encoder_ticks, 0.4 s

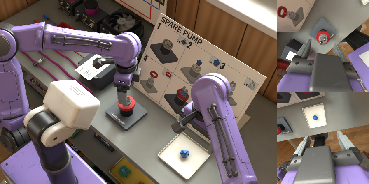R joints 152 40 66 101 1 -125 100, 395 -154 215, 0 0 -100, 0 -100 0, 94. L joints 166 27 38 109 -3 -93 11, 412 146 135, 0 0 -100, -86 -50 0, 76. Torso joints 482. Base. Camera -89 -376 1076, 44 41 -79, 70 -72 2
3772,2502,2797,3201,2062,626,3181,94,3933,2356,2482,3291,2011,992,2175,76,482,0,0,2048

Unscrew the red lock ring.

3772,2501,2797,3199,2063,625,3181,94,3916,2368,2489,3306,1985,1009,2182,76,481,0,0,2048
